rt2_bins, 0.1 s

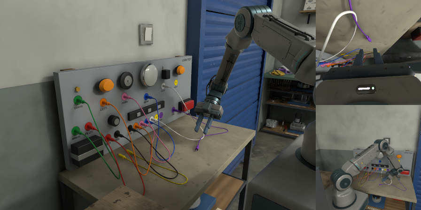R 528 -134 74, -12 70 -71, -98 -18 0, 29. Base. Camera 8 620 453, 69 -66 -29, -69 -72 0

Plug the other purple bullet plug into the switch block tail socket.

0 126 134 119 128 128 133 188 128 128 128
